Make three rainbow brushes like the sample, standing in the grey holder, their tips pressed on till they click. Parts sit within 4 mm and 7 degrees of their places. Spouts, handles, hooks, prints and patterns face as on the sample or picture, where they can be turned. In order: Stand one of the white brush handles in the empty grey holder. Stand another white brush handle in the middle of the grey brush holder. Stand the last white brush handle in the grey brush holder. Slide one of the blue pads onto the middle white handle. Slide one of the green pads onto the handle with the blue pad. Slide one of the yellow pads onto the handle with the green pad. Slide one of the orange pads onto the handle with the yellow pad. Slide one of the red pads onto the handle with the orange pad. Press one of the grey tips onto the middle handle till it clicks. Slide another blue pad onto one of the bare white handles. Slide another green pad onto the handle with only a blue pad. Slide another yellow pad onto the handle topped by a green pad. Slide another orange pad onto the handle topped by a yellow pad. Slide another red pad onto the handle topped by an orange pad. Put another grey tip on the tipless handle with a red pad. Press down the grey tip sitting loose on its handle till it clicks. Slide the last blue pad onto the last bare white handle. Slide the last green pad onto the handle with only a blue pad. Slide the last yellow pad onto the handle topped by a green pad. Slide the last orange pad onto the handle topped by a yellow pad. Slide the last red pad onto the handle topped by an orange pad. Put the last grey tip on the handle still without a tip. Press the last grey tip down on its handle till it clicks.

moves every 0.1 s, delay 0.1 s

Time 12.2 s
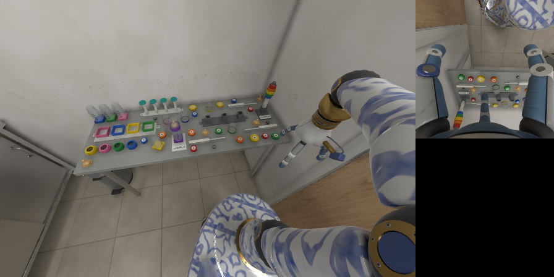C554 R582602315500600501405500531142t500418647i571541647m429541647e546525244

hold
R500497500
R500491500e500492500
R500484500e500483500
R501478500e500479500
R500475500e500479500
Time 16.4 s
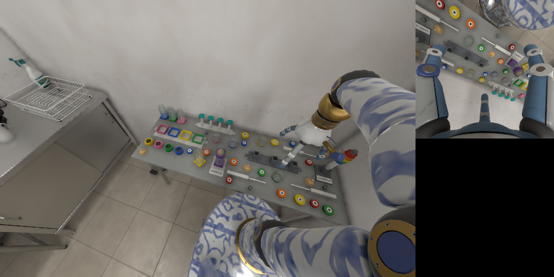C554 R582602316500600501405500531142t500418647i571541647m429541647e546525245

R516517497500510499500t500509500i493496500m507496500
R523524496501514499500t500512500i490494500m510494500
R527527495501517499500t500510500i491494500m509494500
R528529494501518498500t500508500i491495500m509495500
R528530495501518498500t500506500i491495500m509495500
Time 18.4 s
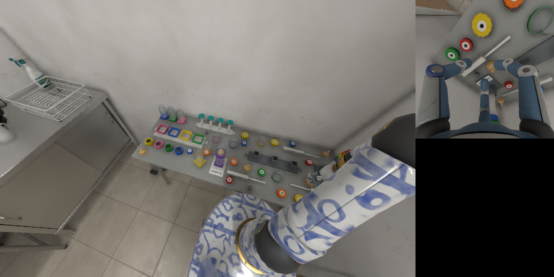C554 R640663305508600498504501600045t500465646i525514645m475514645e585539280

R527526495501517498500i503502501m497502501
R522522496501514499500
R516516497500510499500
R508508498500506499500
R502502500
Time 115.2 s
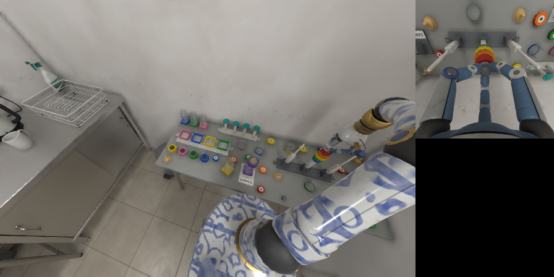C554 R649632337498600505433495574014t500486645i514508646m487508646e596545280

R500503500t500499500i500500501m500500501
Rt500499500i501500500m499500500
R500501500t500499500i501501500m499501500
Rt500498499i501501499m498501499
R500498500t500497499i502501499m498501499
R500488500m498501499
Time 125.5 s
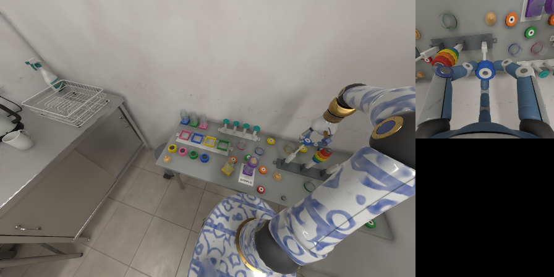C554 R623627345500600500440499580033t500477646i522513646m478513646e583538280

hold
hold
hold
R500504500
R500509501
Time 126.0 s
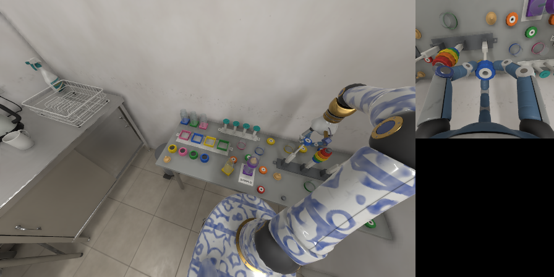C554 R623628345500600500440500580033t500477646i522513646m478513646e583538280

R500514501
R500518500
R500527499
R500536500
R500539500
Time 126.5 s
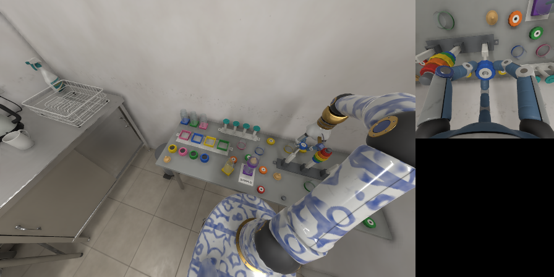C554 R623639345500600500440500580033t500477646i522513646m478513646e585540282

R499538500
R499530500
R500520500t500506498i492496497m508496497
R500510499t500502499i497499499m503498499
Rt500499500i501500500m499500500
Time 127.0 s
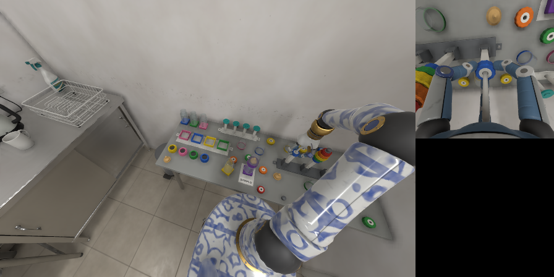C554 R623654345500600500440500580034t500477646i522513646m478513646e590546288

Rt500499500i501501500m499500500
Rt500498500i501501500m498501500
Rt500498500i502501500m498501500
R500500500t500496500i503502500m497502500
Rt500495500
Ri502501500
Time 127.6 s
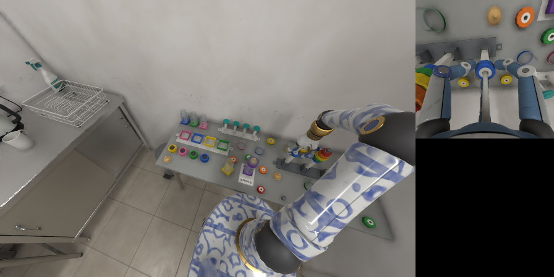C554 R623655345500600500440500580041t500473646i525515646m475515646e590546288

hold
Rt500499500
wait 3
R500485500
R500469500t500497500i503501500m497501500
R500459500t500494500i506503500m494503500
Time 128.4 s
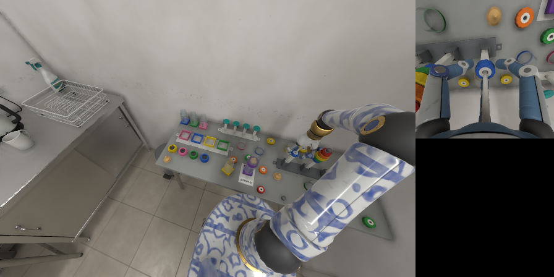C554 R623653345500600500440500580046t500469646i527516646m473516646e589545287

R500457500
R500467500500502500500
R500481500500505500500
R500491501500510501500
R499496501499515501500
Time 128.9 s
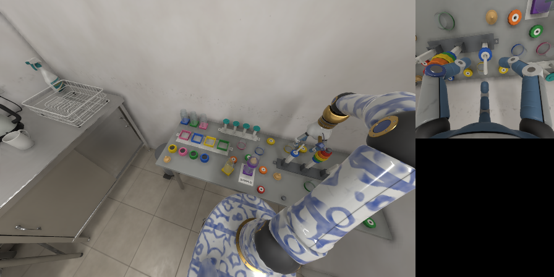C554 R623635345501600501443500582059t500463646i532519646m467519646e584540282

R499498500499518500500
R499498500500519500500
R498498501500519500500
R498498501500519500500
R497499501500519500500
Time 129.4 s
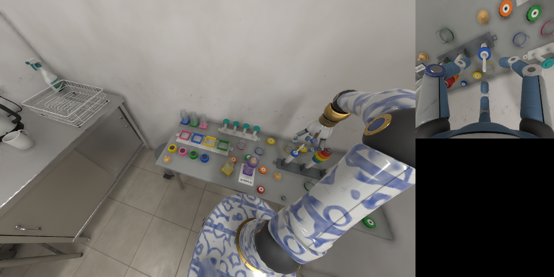C554 R622633346500600500472500596059t500463646i533519646m467519646e582539283

R495500501500519500500
R494501502500518500500
R492503502500518500500
R489505503500519500500
R486508505500519499500
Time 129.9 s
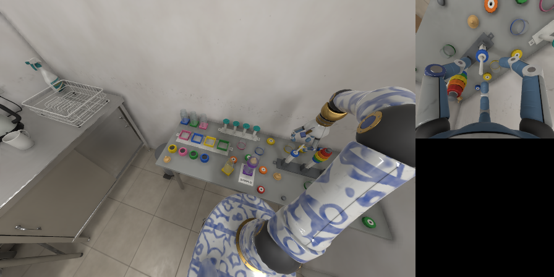C554 R619634346500600501508499600059t500463646i533519646m467519646e579539284

R480514507500518500500
R473520509500518500500
R469524511500519500500
R467527512500519500500
R466529513500519500500e493508516
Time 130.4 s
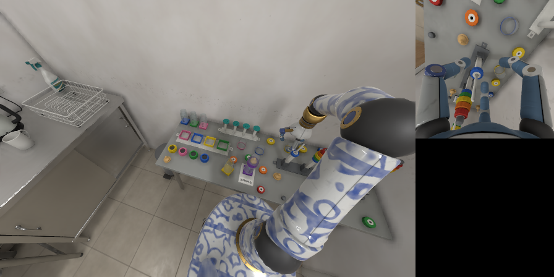C554 R607643351500600501542499591059t500463646i533519646m467519646e574539289

R466529514500518500500
R466529513500519500500
R467529510500519500500
R468529506500519500500
R470528503501519500500
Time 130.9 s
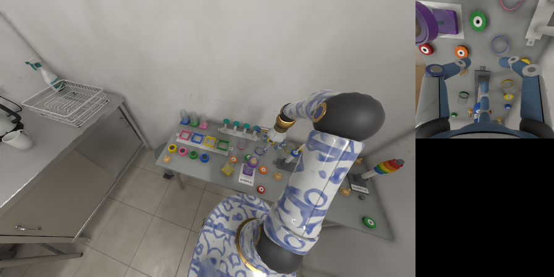C554 R589659358500600500572500570059t500463646i533519646m467519646e569544299

R470527499501519500500
R472527497500518500500
R478525496500514500500
R485521497500510500500
R492512498
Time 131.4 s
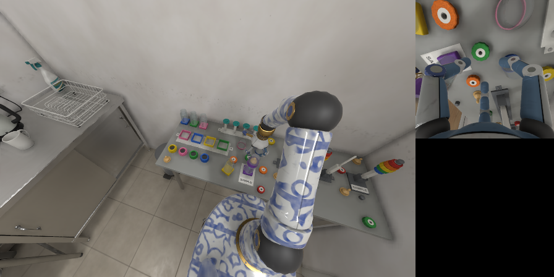C554 R574672358500600500590500544059t500463646i533519646m467519646e561549307

R497504500501502500500
R500500500
hold
R500502500
R498512500
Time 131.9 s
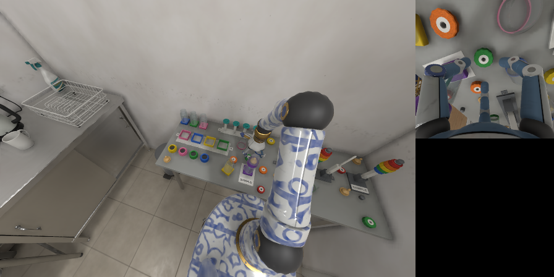C554 R571677357500600500593500538059t500463646i533519646m467519646e559551309

R496523500499499500500t500503500i498499500m502499500
R497526500t500505500i496498500m504498500
R499522500
R500513499t500505500i496498500m504498500
Rt500505500i497498500m504498500
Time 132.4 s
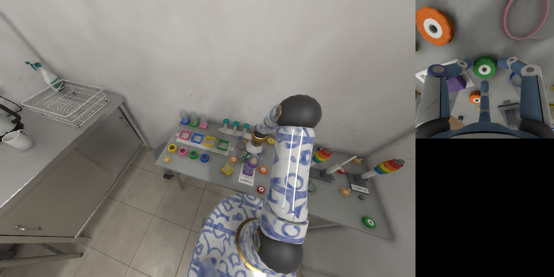C554 R570687357500600499592500538052t500467646i530517646m470517646e560557314

Rt500505500i497498500m504498500
Rt500505500i497498500m503498500
Rt500500501i497498500m501499500
Rt500502499i497498499m503498499
Rt500506497i493496497m508495497
Rt500510496i490494496m511494496
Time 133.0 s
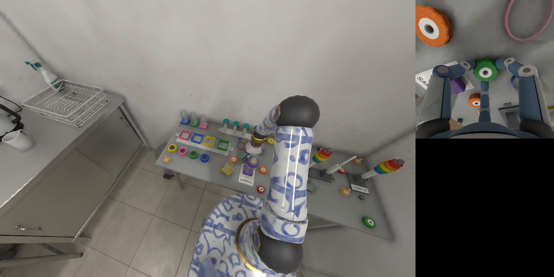C554 R570688357500600500592500538044t500472647i526516647m473515646e560558315

R500497500t500509497
R500485500500498500500
R501471500500496500500
R502458500500491501500
R504450501500487501500
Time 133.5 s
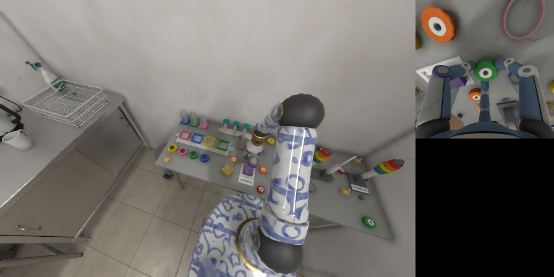C554 R570682357500600500591500541041t500473646i526515646m474515646e559554312

R507447502500485500500
R511448503500484500500
R518452504500483500500
R525457505500483500500
R532462504499483500500
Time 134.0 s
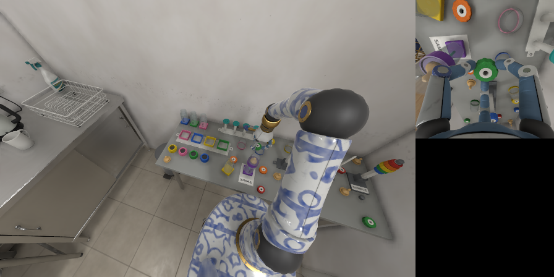C554 R576655358500600501576500565041t500473646i526515646m474515646e562541297

R537465500499482500500
R540468495500481500500
R541470490500481500500
R542474485500482500500
R545478483500482500500
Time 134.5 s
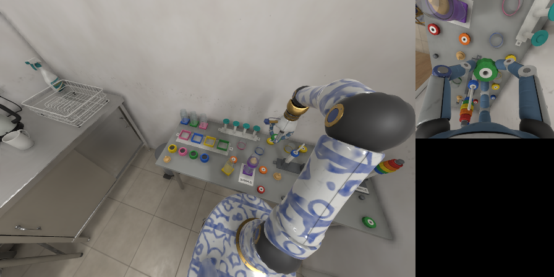C554 R595636357500600501549500587041t500473646i526515646m474515646e569538289

R547483481500482500500
R546489481499482500500
R538494484499485500500
R528497488500489500500
R514499493
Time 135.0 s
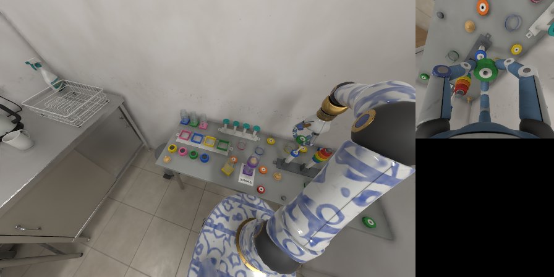C554 R619627347499600500519500598041t500473646i526515646m474515646e577538284

R504500497500498499500
R500500500
hold
hold
hold
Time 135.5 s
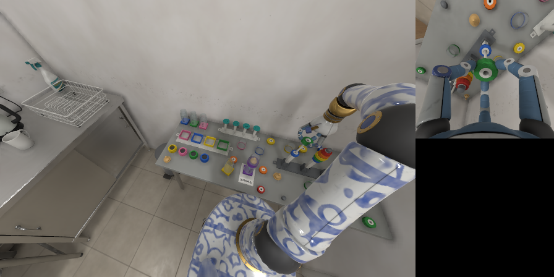C554 R623627345500600500513500599041t500473646i526515646m474515646e578538283

R499503500
R499507500
R499512500
R499516500
R500522500
R500529500
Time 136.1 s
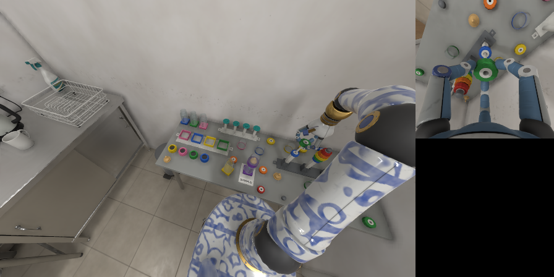C554 R622632345500600500514500599041t500473646i526515646m474515646e579539284

R500533500
R500532500
R500526499
R500517499t500505498i493495497m508496497
R499509500t500502499i498498499m503499499
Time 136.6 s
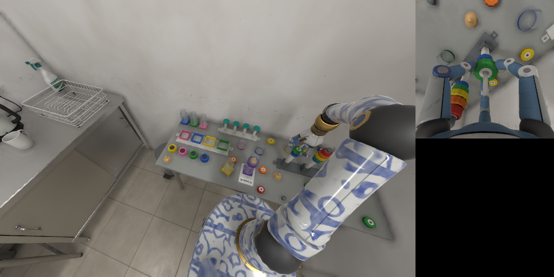C554 R622648345500600500513500599041t500473646i526515646m474515646e583543289

Rt500499500i501500500m499500500
Rt500499500i501501500m499501500
Rt500498500i501501500m498501500
Rt500498500i502501500m498501500
Rt500496500i503502500m496502500
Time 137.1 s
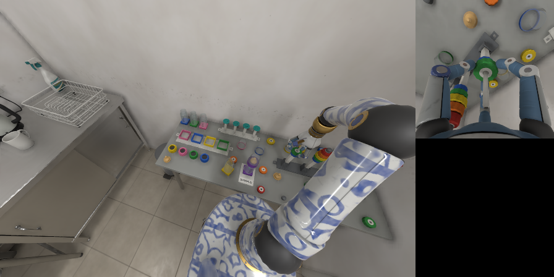C554 R622651345500600500514500599045t500471646i527516646m473516646e584544290

Rt500495500m498501500
Rm498501500
Rt500497500
hold
hold
hold
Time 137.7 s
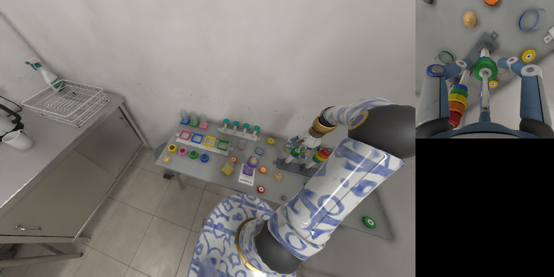C554 R622651345500600500514500599054t500465646i530518646m470518646e584544290

hold
R501486500t500499500i501500500
R501472500t500496500i503501500m497502500
R500464499t500495500i505502500m495502500
R499463501500501500500
R496476505500503501500
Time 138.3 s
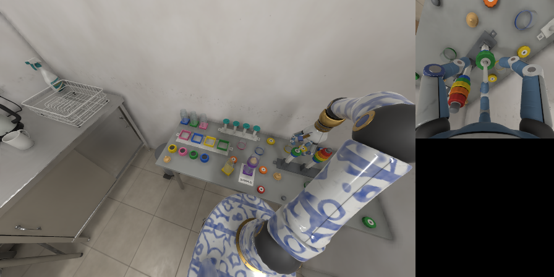C554 R622639345500600501514499599061t500461646i533519646m467519646e581541286

R493493510499504501500
R488512516499504500500
R484526522500503500500
R484535527500503500500
R487538531
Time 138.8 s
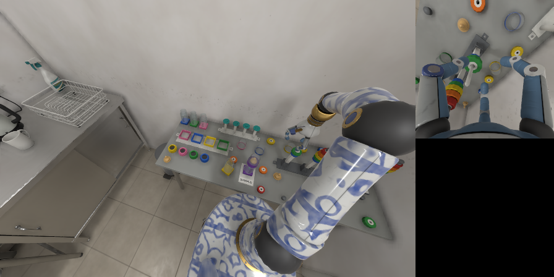C554 R617642354499600500520500598065t500460646i535520646m465520646e580542290

R492537534501502500500
R496536536501503500500
R499536538501503499500
R500536539501502499500
R501535538501502500500
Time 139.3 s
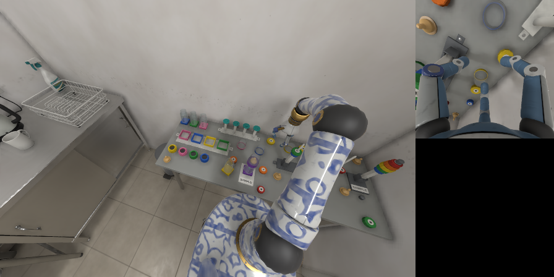C554 R613662373500600499525501597065t500460646i535520646m465520646e583558308

R501534536501503500500
R501528530501504499500
R500520522501504499500
R500510512
hold
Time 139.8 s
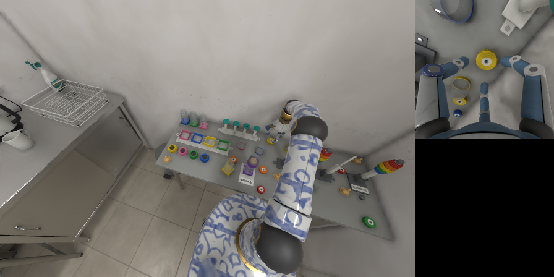C554 R614677389500600499531501595065t500460646i535520646m465520646e584581321

hold
hold
R501500500
R501502500
R501512500
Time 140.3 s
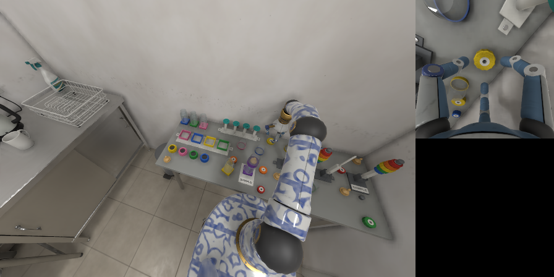C554 R614677389500600500531500595065t500460646i535520646m465520646e584582321

R501523500t500502500i498499500m502499500
R501526499t500504500i496498500m504498500
R501521500t500504500
R500512500t500504500i496498500m504498500
Rt500504500i496498500m504498500
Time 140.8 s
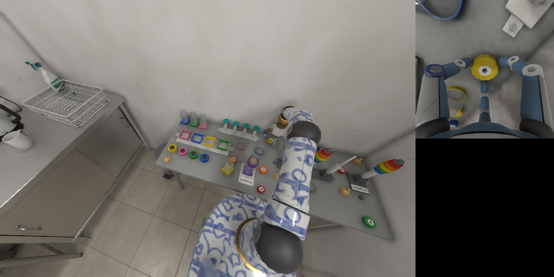C554 R614688389500600500531500595057t500463646i532518646m468518646e585588323

Rt500504500
Rt500504500i497498500m504498500
Rt500501500i497498500
Rt500501500i499499500m501499500
Rt500504499i494497499m505497499
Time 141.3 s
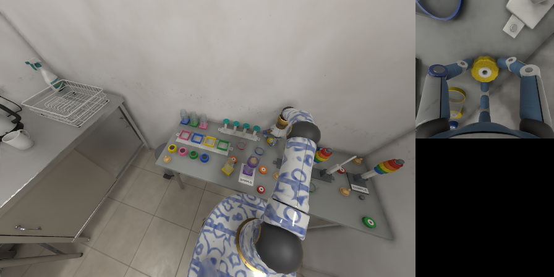C554 R614688389500600500531500595050t500467647i529517646m471517646e585589323

Rt500508498i490495497m509494497
R500498500t500509497i489494496m511494496
R500486499500498500500
R500473499500495500500
R501461497500489500500
R501454493500484501500m509494497
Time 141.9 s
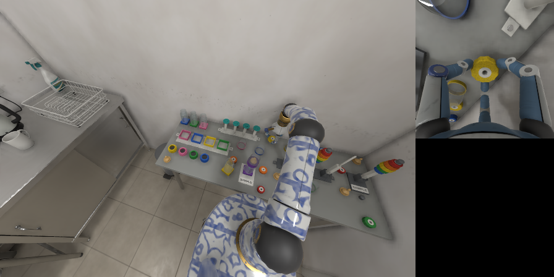C554 R614680389500600500525500597048t500468646i528516646m473516646e585585322

R500450489500483501500
R500450484500483500500
R501452480499482500500
R503453477499482500500
R505455477499483501500
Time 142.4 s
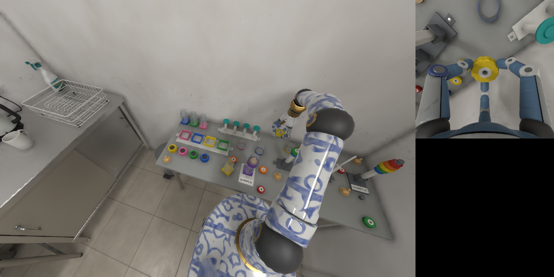C554 R615654381500600501492499600048t500468646i528516646m472516646e584565312

R507457476499483501500
R509460475500482500500
R510464473500482500500
R510470469499482501500
R509477465499482501500
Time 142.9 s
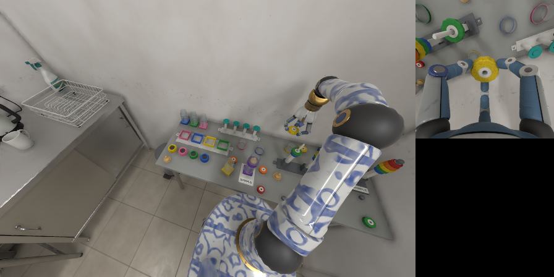C554 R619632367500600501460499592048t500468646i528516646m472516646e584550298

R508485462499483500500e500480469
R507490460499484500500
R505496466500486500500
R503501476500490500500
R502502488499495501500
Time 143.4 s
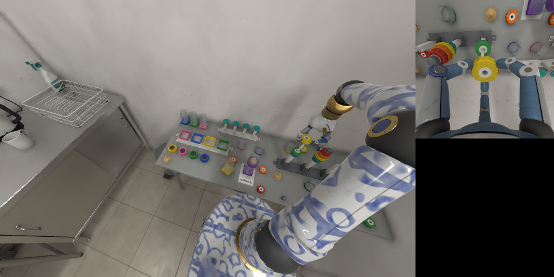C554 R622627347500600501435500576048t500468646i528516646m472516646e583539282

R501501496
hold
hold
R500504501
R499509501
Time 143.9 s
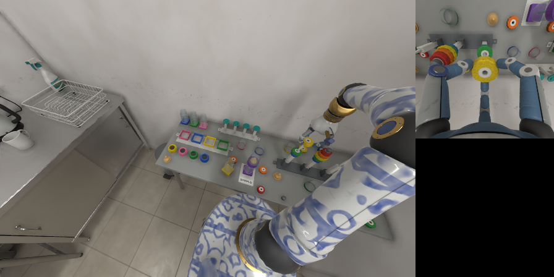C554 R623627345500600500433500574048t500468646i528516646m472516646e583539280

R499514501
R500518500
R500527500
R500533500
R500529500
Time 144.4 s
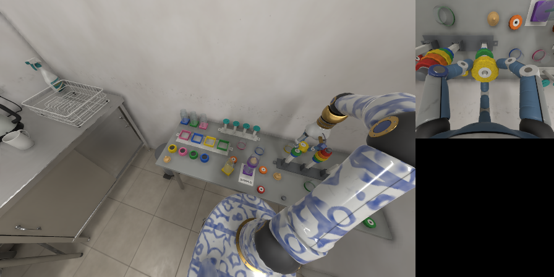C554 R622638346499600500433500574048t500468646i528516646m472516646e585541283

R500521499t500506499i492496498m507495498
R500511500t500502499i497499499m502498499
Rt500499500i501500500m499500500
Rt500499500i501501500m499501500
Rt500498500i502501500m499501500
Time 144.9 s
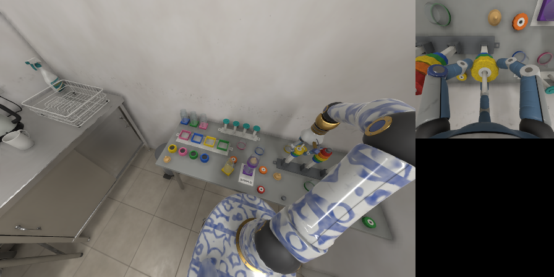C554 R622646346499600500433500574051t500467646i529517646m471516646e588544285

Rt500498500i502501500m498501500
Rt500497500i503501500m497502500
Rt500497500i502501500
Ri502501500
Rt500498500m499501500
Rm499501500
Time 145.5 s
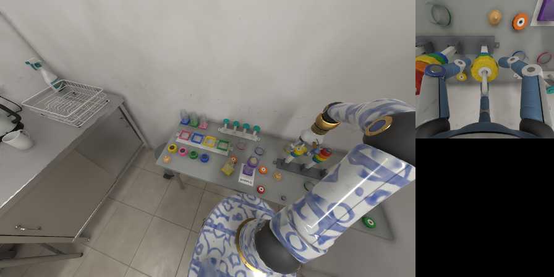C554 R622646346499600500433500574059t500462646i533519646m468519646e588543285

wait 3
R500486499
R500471500
R497464500500499500500t500503499i495498499m504497499
R492465501500497500500t500501500i500500501m500499500
R477472502500492500500t500503500i496498500m504498500
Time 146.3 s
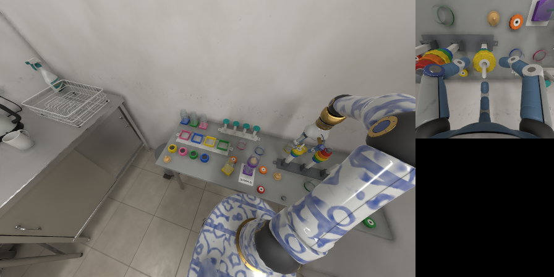C554 R622636346500600500432500574059t500462646i532518646m468519646e585540282

R462480504500487500500t500499501i502501501m499501501
R452488506500484500500
R448493507500482500500i502501500
R447497506500481500500
R447498506500481501500
